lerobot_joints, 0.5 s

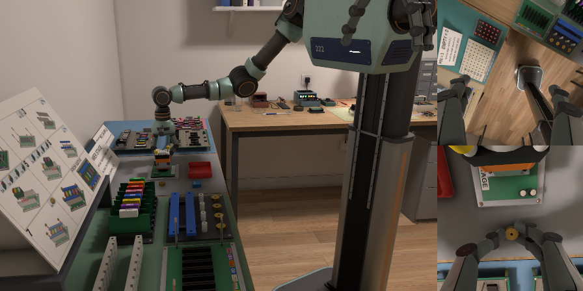R joints 21 29 63 27 -87 10, 506 -474 27, 0 1 -100, 92 -39 0, 12, tips 0 -15 145, 12 14 147, -12 14 146. L joints -2 146 113 -36 69 -77, 411 362 495, 0 0 -100, 0 -100 0, 126, tips 0 75 145, 12 -74 147, -12 -74 147. Torso joints 806. Base. Camera 948 782 526, -45 -83 -33, -88 48 0
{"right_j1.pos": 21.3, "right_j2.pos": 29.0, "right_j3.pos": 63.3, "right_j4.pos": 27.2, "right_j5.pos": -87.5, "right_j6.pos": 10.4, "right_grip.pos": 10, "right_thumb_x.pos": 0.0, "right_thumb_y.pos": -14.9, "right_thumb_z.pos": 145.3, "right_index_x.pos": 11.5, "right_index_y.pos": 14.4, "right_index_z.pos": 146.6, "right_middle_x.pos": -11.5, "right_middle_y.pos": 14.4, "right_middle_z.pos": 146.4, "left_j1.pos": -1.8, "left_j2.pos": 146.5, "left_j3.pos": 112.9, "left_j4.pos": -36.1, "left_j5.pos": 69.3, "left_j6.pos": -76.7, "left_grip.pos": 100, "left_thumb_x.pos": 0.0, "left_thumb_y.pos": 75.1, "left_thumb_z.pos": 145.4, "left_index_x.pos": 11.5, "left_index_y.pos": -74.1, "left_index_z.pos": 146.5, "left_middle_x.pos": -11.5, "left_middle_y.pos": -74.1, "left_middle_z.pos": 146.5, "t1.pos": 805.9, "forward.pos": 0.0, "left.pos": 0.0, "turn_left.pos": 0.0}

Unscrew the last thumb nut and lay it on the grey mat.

{"right_j1.pos": 21.7, "right_j2.pos": 28.2, "right_j3.pos": 60.8, "right_j4.pos": 26.4, "right_j5.pos": -85.5, "right_j6.pos": 9.4, "right_grip.pos": 0, "right_thumb_x.pos": 0.0, "right_thumb_y.pos": -7.0, "right_thumb_z.pos": 142.1, "right_index_x.pos": 11.5, "right_index_y.pos": 8.5, "right_index_z.pos": 144.2, "right_middle_x.pos": -11.5, "right_middle_y.pos": 8.5, "right_middle_z.pos": 143.9, "left_j1.pos": -1.9, "left_j2.pos": 146.6, "left_j3.pos": 112.8, "left_j4.pos": -36.0, "left_j5.pos": 69.3, "left_j6.pos": -76.8, "left_grip.pos": 100, "left_thumb_x.pos": 0.0, "left_thumb_y.pos": 75.1, "left_thumb_z.pos": 145.4, "left_index_x.pos": 11.5, "left_index_y.pos": -74.1, "left_index_z.pos": 146.5, "left_middle_x.pos": -11.5, "left_middle_y.pos": -74.1, "left_middle_z.pos": 146.5, "t1.pos": 805.8, "forward.pos": -0.1, "left.pos": -0.1, "turn_left.pos": 0.0}
